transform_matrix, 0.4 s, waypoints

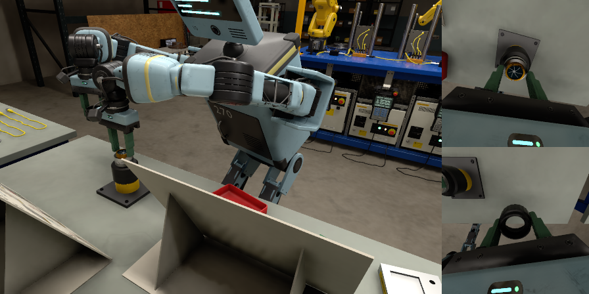R 536 -209 187, 0 0 -100, 47 -88 0, 58. L 550 -10 140, -1 0 -100, 27 -96 -1, 49. Base. Camera 861 711 526, -62 -64 -45, -73 69 3
right matrix: 0.881 0.473 -0.001 0.536 0.473 -0.881 0.003 -0.209 0.001 -0.003 -1.000 0.187; gripper: 0.058
left matrix: 0.964 0.267 -0.006 0.550 0.267 -0.964 0.004 -0.010 -0.005 -0.005 -1.000 0.140; gripper: 0.049
base: 0.000 0.000 0.000

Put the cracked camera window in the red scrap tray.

right matrix: 0.881 0.473 -0.001 0.535 0.473 -0.881 0.003 -0.209 0.001 -0.003 -1.000 0.187; gripper: 0.048
left matrix: 0.964 0.267 -0.005 0.550 0.267 -0.964 0.004 -0.010 -0.004 -0.005 -1.000 0.139; gripper: 0.009
